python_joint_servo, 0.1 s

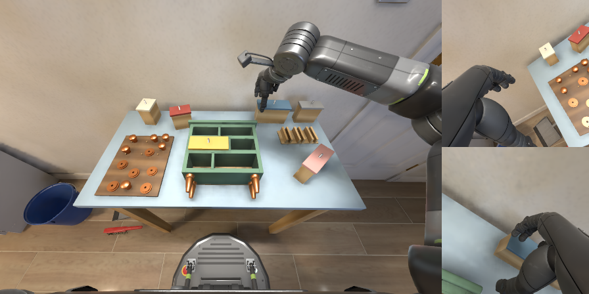R joints 106 38 -88 98 66 -80 64, 580 -139 150, -1 1 -100, 100 -3 -1, 71, tips 15 3 125, 24 90 126, 7 90 125, -10 40 66, -21 39 59. L joints 37 110 16 107 112 -91 22, 329 419 367, 0 0 -100, -100 0 0, 96, tips 15 12 123, 21 -106 124, 4 -106 125, -13 -107 122, -28 -104 102. Torso joints 211. Base. Head 0 46. Camera 133 1 468, 60 0 -80, 0 -100 0
right.servo_j([1.850, 0.657, -1.529, 1.715, 1.145, -1.388, 1.121])
right.gripper.move(0.071)
right.move_thumb(0.015, 0.003, 0.125)
right.move_index(0.024, 0.090, 0.126)
right.move_middle(0.007, 0.090, 0.125)
right.move_ring(-0.010, 0.040, 0.066)
right.move_little(-0.021, 0.039, 0.059)
left.servo_j([0.646, 1.928, 0.275, 1.874, 1.952, -1.594, 0.381])
left.gripper.move(0.096)
left.move_thumb(0.015, 0.012, 0.123)
left.move_index(0.021, -0.106, 0.124)
left.move_middle(0.004, -0.106, 0.125)
left.move_ring(-0.013, -0.107, 0.122)
left.move_little(-0.028, -0.104, 0.102)
torso.move(0.211)
base.move(0.000, 0.000, 0.000)
head.move(0.001, 0.800)

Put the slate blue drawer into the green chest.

right.servo_j([1.843, 0.695, -1.540, 1.581, 1.165, -1.304, 0.972])
right.gripper.move(0.072)
right.move_middle(0.007, 0.091, 0.125)
right.move_ring(-0.010, 0.041, 0.065)
right.move_little(-0.021, 0.040, 0.059)
left.servo_j([0.646, 1.926, 0.273, 1.875, 1.951, -1.594, 0.381])
